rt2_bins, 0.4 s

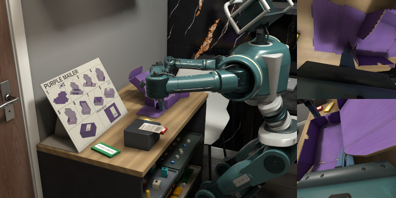R 559 -69 802, -9 81 -58, 100 8 -4, 3. L 440 110 805, 3 -25 -97, 9 -96 26, 0. Base. Camera -314 1514 1489, 47 -80 -37, -86 -51 -1

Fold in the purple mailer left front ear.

0 128 128 128 128 128 128 255 142 97 128 127 147 123 255 128 128 128
